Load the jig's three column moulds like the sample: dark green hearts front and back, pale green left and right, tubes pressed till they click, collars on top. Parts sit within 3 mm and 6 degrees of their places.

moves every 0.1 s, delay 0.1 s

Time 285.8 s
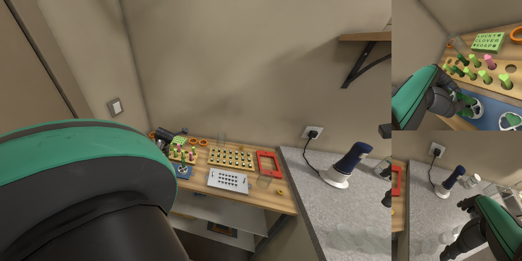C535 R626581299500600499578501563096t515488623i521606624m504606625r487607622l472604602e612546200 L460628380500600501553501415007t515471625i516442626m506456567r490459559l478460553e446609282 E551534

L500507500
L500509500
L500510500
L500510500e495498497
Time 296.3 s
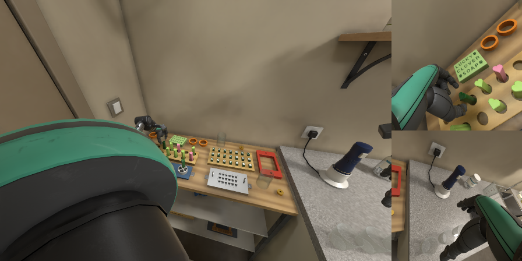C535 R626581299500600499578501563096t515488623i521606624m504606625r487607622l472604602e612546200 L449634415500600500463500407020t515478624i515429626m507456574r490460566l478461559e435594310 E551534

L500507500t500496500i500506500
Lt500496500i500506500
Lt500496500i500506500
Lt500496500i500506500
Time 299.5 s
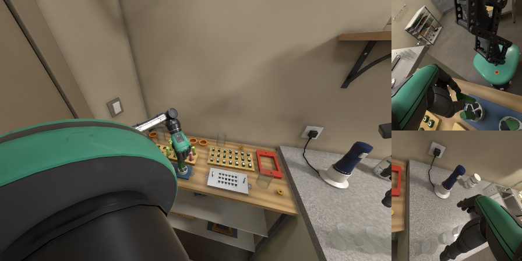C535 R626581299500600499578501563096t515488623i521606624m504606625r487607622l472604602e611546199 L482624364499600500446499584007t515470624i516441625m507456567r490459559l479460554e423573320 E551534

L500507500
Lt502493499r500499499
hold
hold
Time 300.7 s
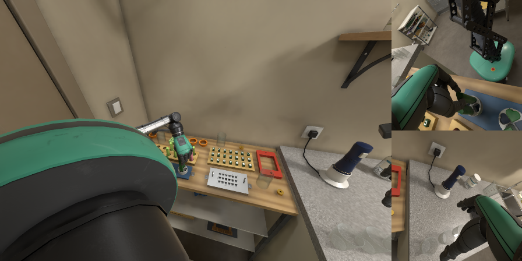C535 R626581299500600499578501563096t515488623i521606624m504606625r487607622l472604602e612546200 L483629366497600503449497586006t516470625i516441625m507456567r490458559l479460554e426572323 E551534

L500510500
L500511499
L500509500
hold
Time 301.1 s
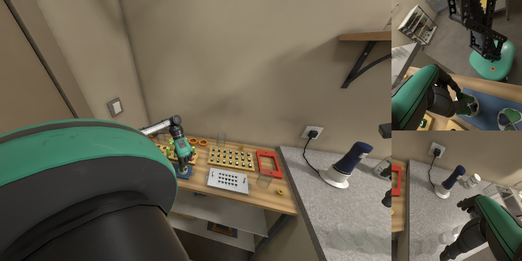C535 R626581299500600499577501563096t515488623i521606624m504606625r487607622l472604602e612546199 L483633366498600502449497586006t516470625i516441625m507456567r490458559l479460554e427574323 E551534

L500501500
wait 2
L500499500t499497499i500503499
L500498500t499500500i500501500
Lt500501500i500499500
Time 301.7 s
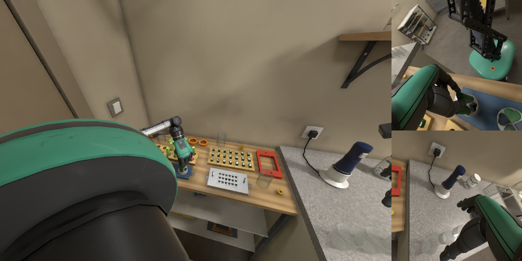C535 R626581299500600499578501563096t515488623i521606624m504606625r487607622l472604602e612546200 L483633366498600503449497586007t516470625i516441626m507456567r490458559l479460554e427574323 E551534

Lt501501500i500498500
Lt501502500i500498500
L500497500t501503500i500497500
L500490500t500507500i500491500m500500502r500500502l500500502
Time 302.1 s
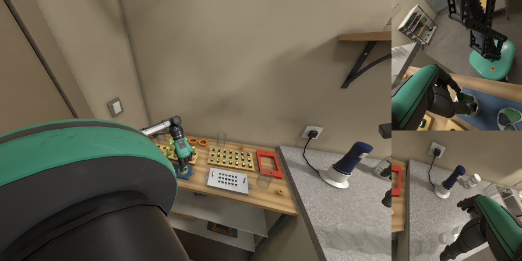C535 R626581299500600499577501563096t515488623i521606624m504606625r487607622l472604602e612546200 L483633366498600503449497586010t516472625i516439626m507456567r490458559l479460554e427574323 E551534

L499484501500499500500t499509500i499488500m500499503r500501505l500500503
L497483506500496500500t499506500m499499504
L493487514500492500500m499501505r500501504
L489492525500481499500l500500502
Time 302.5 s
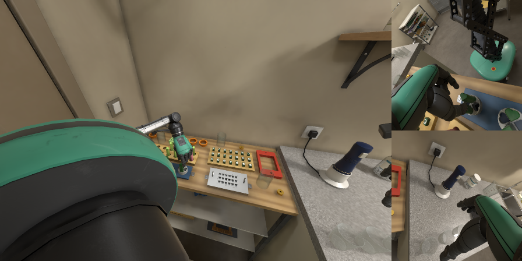C535 R626581299500600499577501563096t515488623i521606624m504606625r487607622l472604602e612546200 L483627368498600503446496584024t516480625i515427626m506455570r490459563l478460557e426572323 E551534

L486495533499471499500m500501503r500500502e499499499
L484498537499465499500e498500498
L483500539500463499500l500501501
L483503538500462499500l501501501
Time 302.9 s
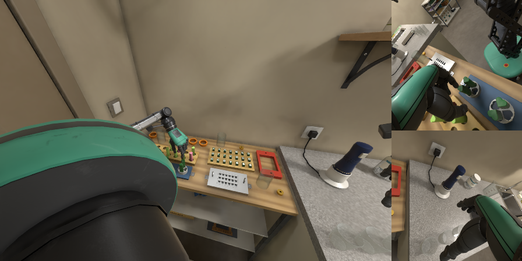C535 R626581299500600499577501563096t515488623i521606624m504606625r487607622l472604602e612546199 L477625382499600500416499555025t515481625i515426626m506457574r490460566l478460558e426572323 E551534

L484505537500463499500
L488512528501467500500
L493517518501474500500
L496513508501485500500
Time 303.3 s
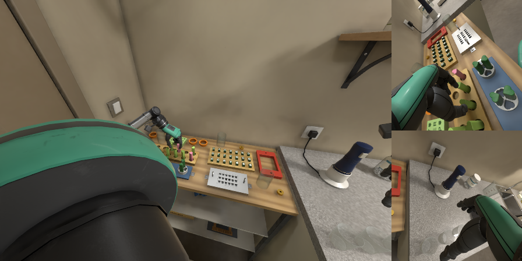C535 R626581299500600499577501563096t515488623i521606624m504606625r487607622l472604602e612546199 L471629395500600499400500508025t515481625i515426626m506457574r490460566l479461559e426576320 E551534

hold
hold
hold
L501506501t499494500i500506500
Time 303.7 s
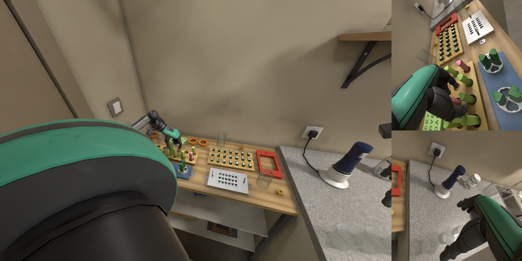C535 R626581299500600499578501563096t515488623i521606624m504606625r487607622l472604602e612546200 L470631396500600500400500500025t515481625i515426626m506457574r490460566l479461559e425577319 E551534

L502511501500499501500
L502511501t500494500i500507500
L501507500t500494500i500507500
Lt500494500i500507500
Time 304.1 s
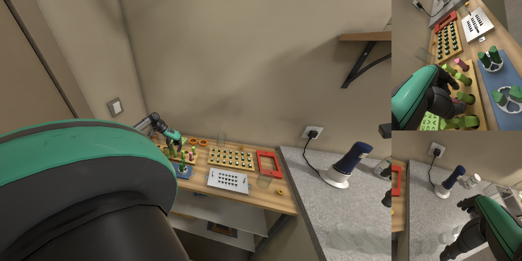C535 R626581299500600499577501563096t515488623i521606624m504606625r487607622l472604602e612546199 L471635396499600500400499499015t515475625i515432626m506457574r490460566l479461559e427578320 E551534

Lt500494500i501507500
Lt500495500i501507500
Lt500497499i500504499
Lt501493497i501507497m500500498r500500498l500500499
